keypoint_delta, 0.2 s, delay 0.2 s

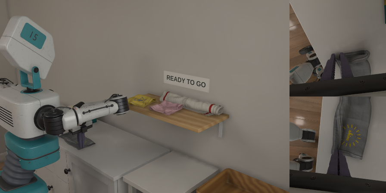R -378 776 1610, -9 96 25, 74 -10 67, 2. L -551 773 1782, 17 98 0, 81 -14 56, 16. Base. Camera 839, 0 29 96, 100 1 0

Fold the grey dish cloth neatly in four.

R500500500497501497503500503 L497500503500500500500500500 B500500500
